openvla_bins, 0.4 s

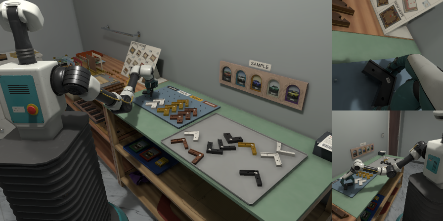R -108 -121 1718, 6 86 50, 10 -50 86, 69, tips 16 5 124, 23 89 125, 7 89 125, -10 43 56, -22 42 51. Base. Camera 754, -6 -88 -47

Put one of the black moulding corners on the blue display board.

128 139 133 128 130 132 144 128 128 128 128 128 128 128 128 128 128 128 128 128 128 128 128 128 128
